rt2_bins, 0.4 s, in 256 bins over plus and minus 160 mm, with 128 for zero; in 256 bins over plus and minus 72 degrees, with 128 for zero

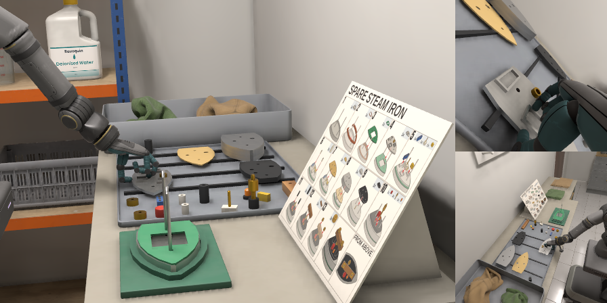R 473 131 14, 13 0 -99, 99 0 13, 20, tips 13 17 91, 14 61 91, 5 37 55. Base. Camera 454 -1470 467, 14 96 -24, 99 -15 -4

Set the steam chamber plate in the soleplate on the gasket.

0 129 94 161 128 128 128 240 128 128 128 128 128 128 128 129 127 128 128 128
